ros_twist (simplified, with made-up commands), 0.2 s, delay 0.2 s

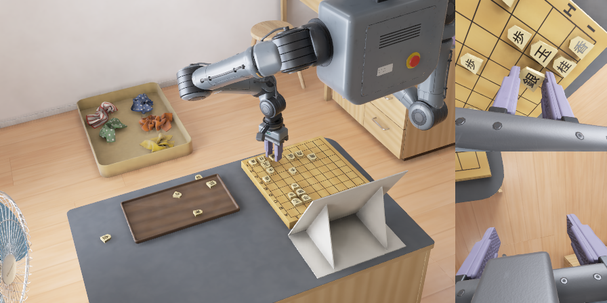R 376 -168 194, 25 21 -95, 97 -3 25, 94. L 285 171 66, 0 0 -100, 94 34 0, 32. Base. Camera -1150 994 1305, 74 -33 -59, -45 -89 -7

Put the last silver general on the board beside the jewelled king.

right_twist: {linear: {x: 0.000, y: 0.000, z: 0.000}, angular: {x: 0.00, y: 0.00, z: 0.00}}
right_gripper: {position: 0.094}
left_twist: {linear: {x: -0.004, y: -0.010, z: -0.047}, angular: {x: 0.00, y: 0.00, z: -0.09}}
left_gripper: {position: 0.026}
cmd_vel: {linear: {x: 0.000, y: 0.000}, angular: {z: 0.00}}
